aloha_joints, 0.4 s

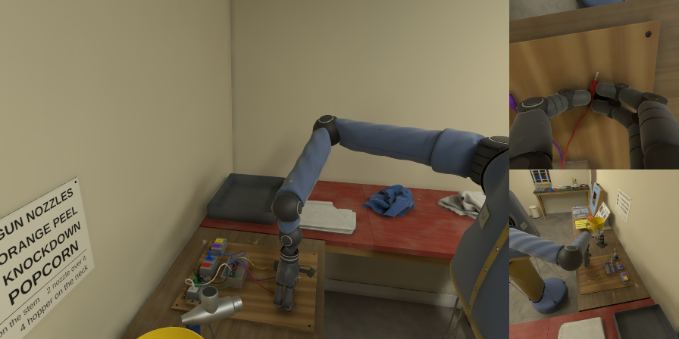R joints 90 35 -112 116 -70 -9 87, 628 -142 3, 0 0 -100, 15 99 0, 3, tips 0 -17 159, 15 12 160, -15 6 160. Torso joints 793. Base. Camera 511 789 842, 23 -91 -36, -97 -25 1
[1.571, 0.618, -1.956, 2.020, -1.220, -0.163, 1.520, 0.02, 0.000, -0.017, 0.159, 0.015, 0.012, 0.160, -0.015, 0.006, 0.160, 0.793, 0.000, 0.000, 0.000]

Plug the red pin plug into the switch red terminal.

[1.595, 0.626, -1.960, 2.041, -1.216, -0.161, 1.510, 0.00, 0.000, -0.012, 0.157, 0.015, 0.009, 0.159, -0.015, 0.005, 0.159, 0.795, 0.000, 0.000, 0.000]
